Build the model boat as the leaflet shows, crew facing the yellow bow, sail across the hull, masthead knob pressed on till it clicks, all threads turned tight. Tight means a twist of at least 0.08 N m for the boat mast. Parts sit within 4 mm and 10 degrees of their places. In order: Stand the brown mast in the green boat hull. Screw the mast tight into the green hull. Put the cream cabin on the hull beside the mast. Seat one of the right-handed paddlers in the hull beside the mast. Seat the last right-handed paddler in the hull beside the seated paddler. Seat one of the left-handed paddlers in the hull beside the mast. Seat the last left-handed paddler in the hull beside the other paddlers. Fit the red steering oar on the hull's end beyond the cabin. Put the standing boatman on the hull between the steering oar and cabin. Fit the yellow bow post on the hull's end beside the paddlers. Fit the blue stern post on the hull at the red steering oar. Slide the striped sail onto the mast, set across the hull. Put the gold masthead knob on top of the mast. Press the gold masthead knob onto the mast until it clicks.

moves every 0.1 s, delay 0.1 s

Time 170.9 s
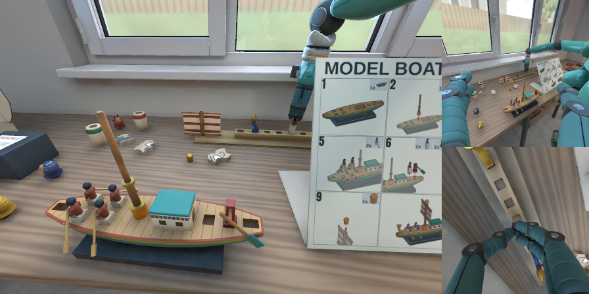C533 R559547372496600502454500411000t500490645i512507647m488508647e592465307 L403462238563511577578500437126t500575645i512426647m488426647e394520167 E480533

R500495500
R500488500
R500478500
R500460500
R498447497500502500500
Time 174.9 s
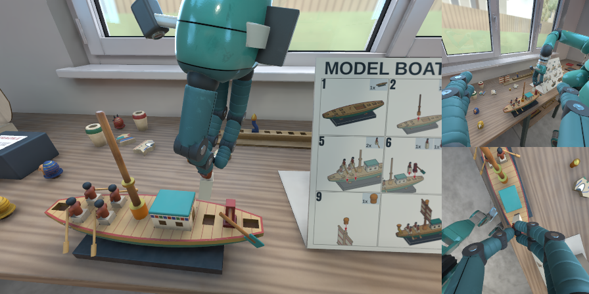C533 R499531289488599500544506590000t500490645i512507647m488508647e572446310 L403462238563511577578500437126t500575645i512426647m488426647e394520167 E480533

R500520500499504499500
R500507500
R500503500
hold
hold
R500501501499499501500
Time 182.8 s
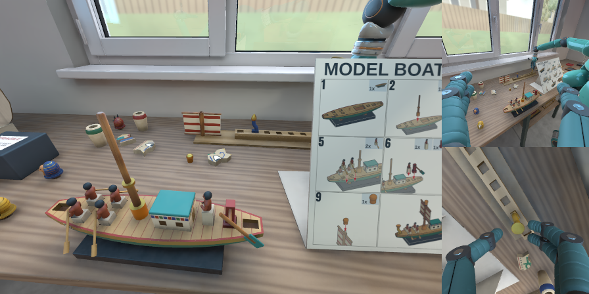C533 R589544368500600500557500582038t500472645i512527646m488527647e606458300 L403462238563511577578500437126t500575645i512426647m488426647e395520167 E480533

hold
hold
R501499500
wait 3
R500504499m500499500
R500508499t500502500i500498500m500498500
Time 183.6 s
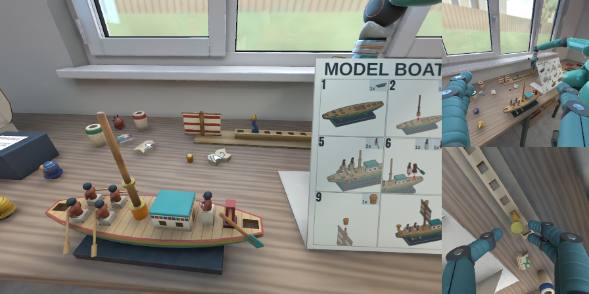C533 R590544368500600500558500582038t500472645i512527646m488527647e606458300 L403462238563511577578500437126t500575645i512426647m488426647e395520167 E480533

R500513499t500503500i500497500m500497500
R500515499t500502500i500498500m500498500
R500515499t500502500i500498500m500498500
R500512500
R500509500t500502500m500498500
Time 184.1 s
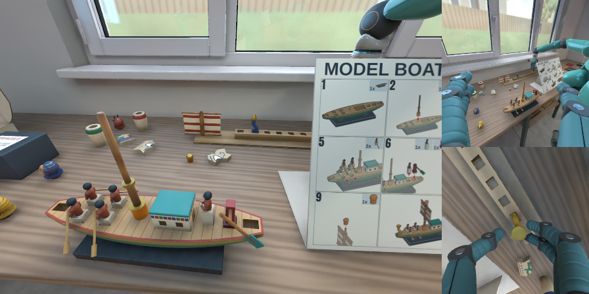C533 R589551367500600500557500582033t500474645i512524646m488524647e605462301 L403462238563511577578500437126t500575645i512426647m488426647e394520167 E480533

R500505500t500500501m500501500
R500502500m500501500
Rm500501500
hold
Rt500500499
Rt500506499i500496500m500496500
Rm500495500
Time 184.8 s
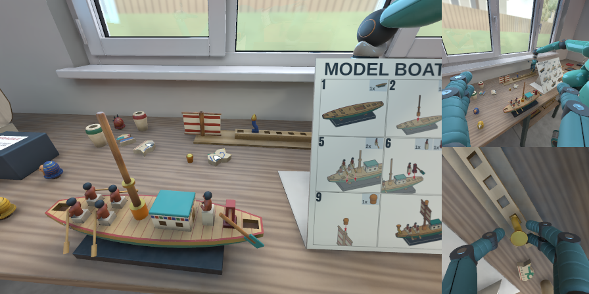C533 R590553367500600500557500582032t500475646i512524646m488524647e605463301 L403462238563511577578500437126t500575645i512426647m488426647e394520167 E480533

Rt500505500i500495500m500495500
Rt500504500i500495500m500495500
Rt500504500i500495500m500495500
Rt500505500i500495500m500495500
Rt500504500i500495500m500495500
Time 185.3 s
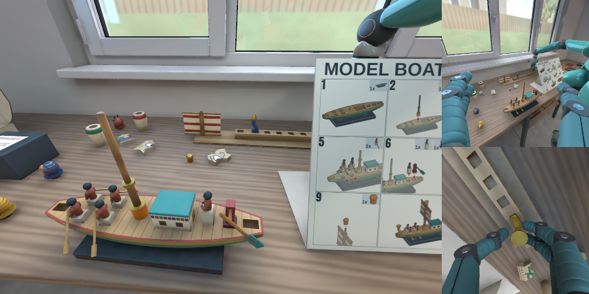C533 R590553367500600500557500582017t500483645i512517646m488517647e605463301 L403462238563511577578500437126t500575645i512426647m488426647e394520167 E480533

Rt500504500i500495500m500495500
Rt500504500i500495500m500495500
Rt500504500i500495500m500495500
Rt500504500i500495500m500495500
Rt500504500i500495500m500495500
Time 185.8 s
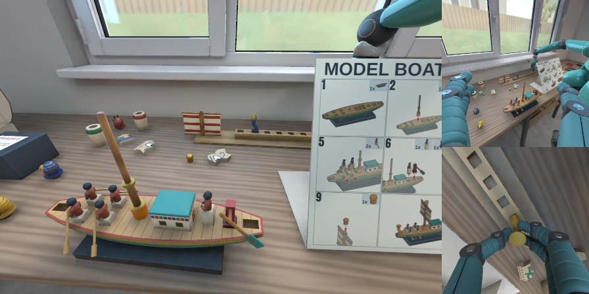C533 R590553367500600500558500582004t500489645i512510647m488510647e605463301 L403462238563511577578500437126t500575645i512426647m488426647e395520167 E480533

Rt500501500i500499500m500499500
Rt500502499i500499499m500498499
hold
Rt500504499i500497499m500496499
hold
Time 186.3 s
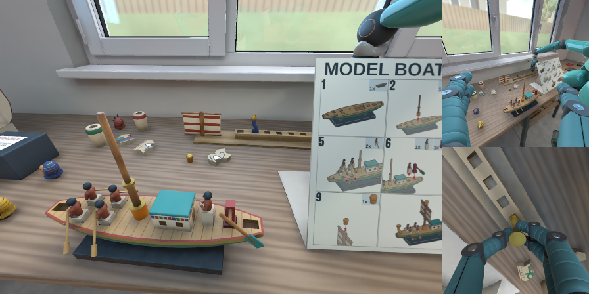C533 R590553367500600500558500582002t500490646i512509647m488508647e605463301 L403462238563511577578500437126t500575645i512426647m488426647e395520167 E480533

R500498500
R500495500
R500486500e501489500
R500474500
R500456500
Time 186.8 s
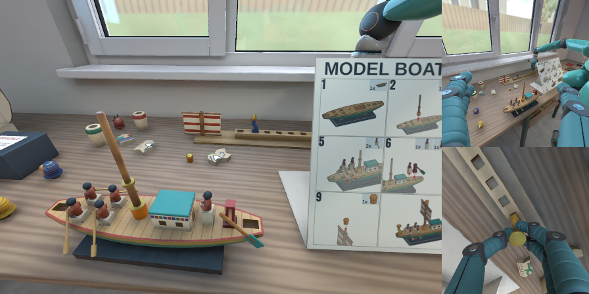C533 R589546367500600500558500582001t500490646i512509647m488508647e606459300 L403462238563511577578500437126t500575645i512426647m488426647e394520167 E480533

R500441500499500499500
R500434500
R499434500e503472491
R498435498500499501500e501473494
R493438496500495501500
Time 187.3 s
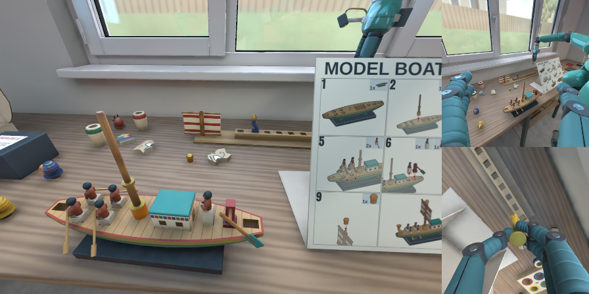C533 R589512367500600500557500582001t500490646i512509647m488508647e609444296 L403462238563511577578500437126t500575645i512426647m488426647e394520167 E480533

R477452488501486502500
R460471480502476503500
R450489475504469504500
R446502473505467505500
R445509472505467505500e502498498
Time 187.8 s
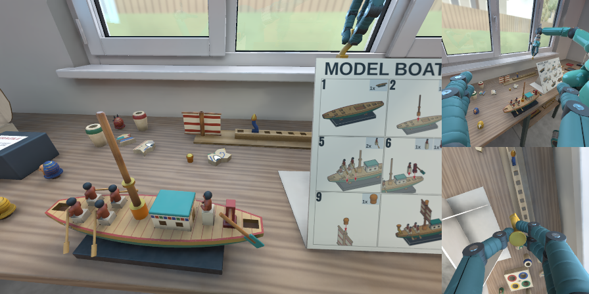C533 R568498357493600504516497599001t500490646i512509647m488508647e612439291 L403462238563511577578500437126t500575645i512426647m488426647e394520167 E480533

R445510473506467504500e498498501
R445509473507467504500e495500504
R445509472507467504500e493499505
R446510472508467503500
R445510473509467502500
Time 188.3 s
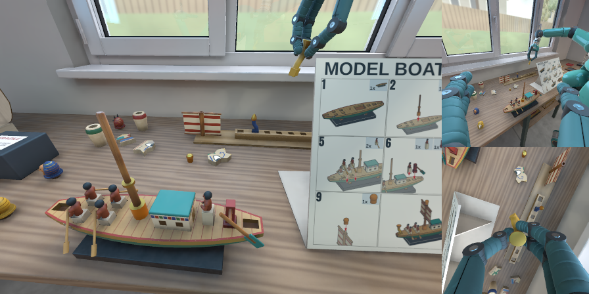C533 R537504341482598510455483588001t500490646i512509647m488508647e608438294 L403462238563511577578500437126t500575645i512426647m488426647e394520167 E480533

R445509473510468502500
R445509473510468502500
R445509472511468502500e474503516
R445510472512468501500e469501516
R446509473513469501500e465502516
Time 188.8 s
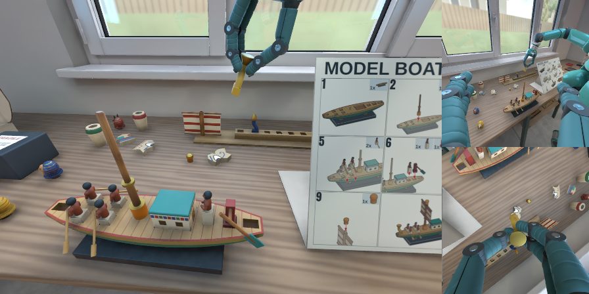C533 R507509327472595515414468541001t500490646i512509647m488508647e595440302 L403462238563511577578500437126t500575645i512426647m488426647e394520167 E480533

R445509473513469501500e462504515
R446510472513469500500e457506515
R446508473515469500500e454504512
R446511472515470499500e450505510
R445508472516470499500e448504505
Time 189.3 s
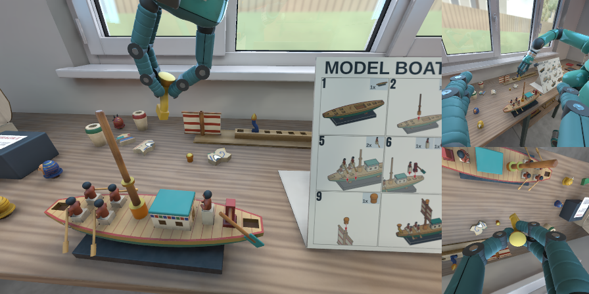C533 R477513312462590520409466477001t500490646i512509647m488508647e570442309 L403462238563511577578500437126t500575645i512426647m488426647e394520167 E480533

R445509473517470499500e446505501
R445509473518471499500e445504497
R445511472518472498500e443505493
R448509474517473498500e446504489
R461506480513480498500
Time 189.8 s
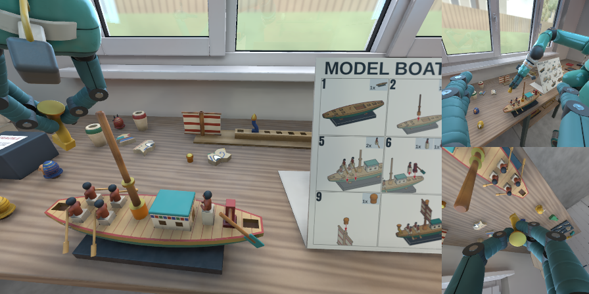C533 R446518297452584525436486425001t500490646i512509647m488508647e540444307 L403462238563511577578500437126t500575645i512426647m488426647e394520167 E480533

R476504488509487499500
R489501495
hold
R501500500500500500500
hold
R500500500
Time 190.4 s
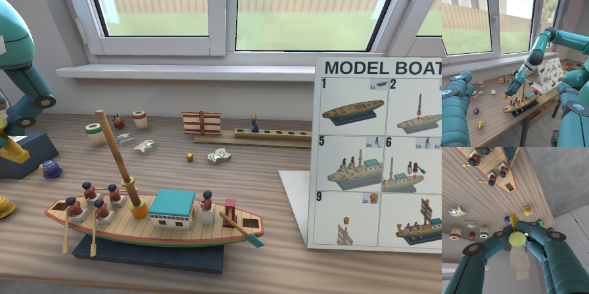C533 R440519293450583526445494417001t500490646i512509647m488508647e533444305 L403462238563511577578500437126t500575645i512426647m488426647e394520167 E480533

R498504502497501495500
R495509503495501488500
R491514504492501481500
R489517504490502476500
R490517504489502476500
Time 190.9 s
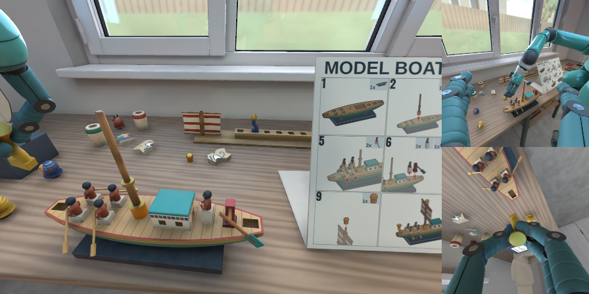C533 R438524295470593519442498418001t500490646i512509647m488508647e521447299 L403462238563511577578500437126t500575645i512426647m488426647e394520167 E480533

R491516503490501478500
R492517504492501482500
R494520503494501486500
R495523504495501488500
R496521503497501491500
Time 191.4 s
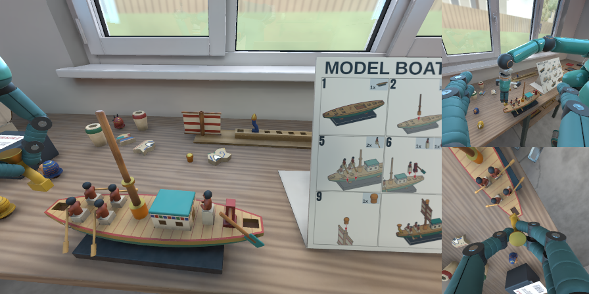C533 R434535296505600503442506419001t500490646i512509647m488508647e502462285 L403462238563511577578500437126t500575645i512426647m488426647e394520167 E480533

R498517501499501496500
R500510501
R501504502
hold
hold
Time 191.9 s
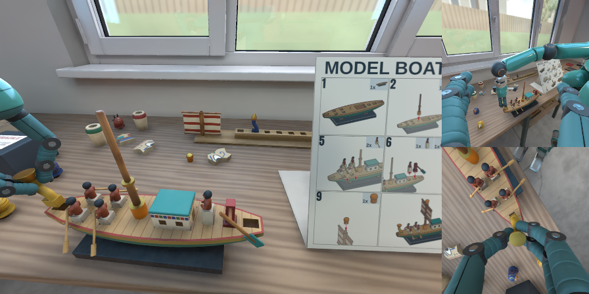C533 R434541296511599501441507419001t500490646i512509647m488508647e499467280 L403462238563511577578500437126t500575645i512426647m488426647e394520167 E480533

hold
R500501500500500499500
R501502500
R500504500
R499505501
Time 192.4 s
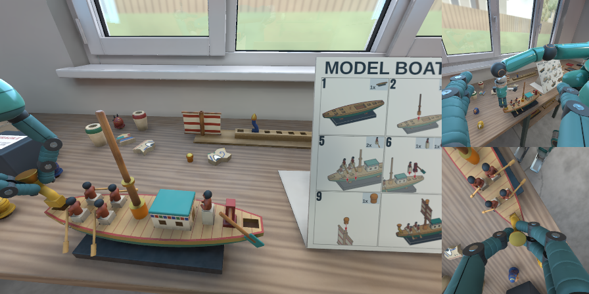C533 R434542297512599501441508419001t500490646i512509647m488508647e498467280 L403462238563511577578500437126t500575645i512426647m488426647e394520167 E480533

R498506501
R499505502
R501504501501500503500
R504503499501500507500
hold
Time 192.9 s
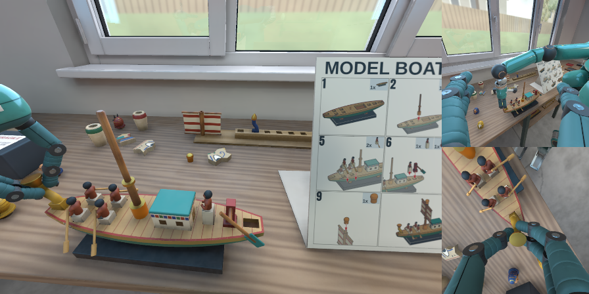C533 R434544297507600503441506419001t500490646i512509647m488508647e502467284 L403462238563511577578500437126t500575645i512426647m488426647e394520167 E480533

hold
hold
hold
hold
R501500500
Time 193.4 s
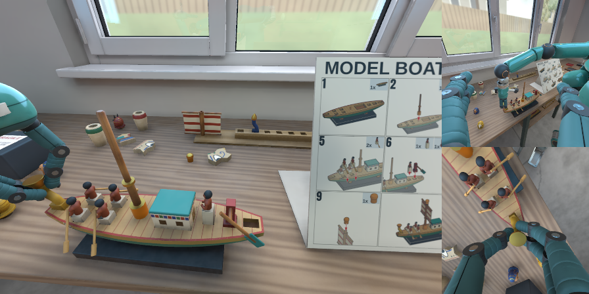C533 R434544297506600502441505419001t500490646i512509647m488508647e503467285 L403462238563511577578500437126t500575645i512426647m488426647e394520167 E480533

R501502500500500501500
R501504500500500503500e505497505
R501504500e505496505
Re502498502
hold
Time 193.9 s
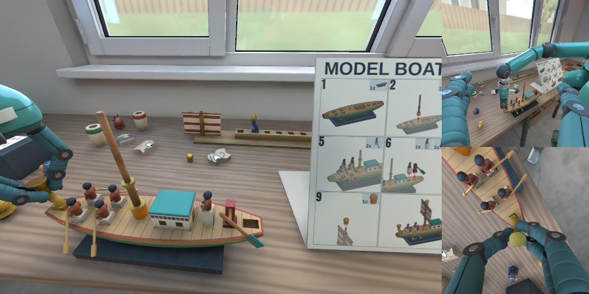C533 R435546297503600502441503419000t500490646i512508647m488507647e504466287 L403462238563511577578500437126t500575645i512426647m488426647e394520167 E480533

hold
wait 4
R500501500
hold
hold
Rt500501499i500499499m500500499
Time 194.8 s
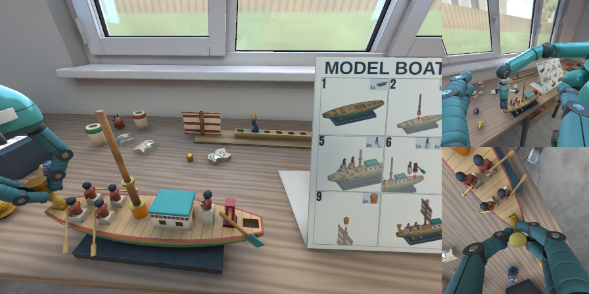C533 R435546297503600502441503419000t500490646i512508647m488507647e504466287 L403462238563511577578500437126t500575645i512426647m488426647e394520167 E480533

Rt500495500i500506500m500507500
Rt500488500i500513500m500514500
Rt500486500i500515500m500516500
Rm500512500
hold
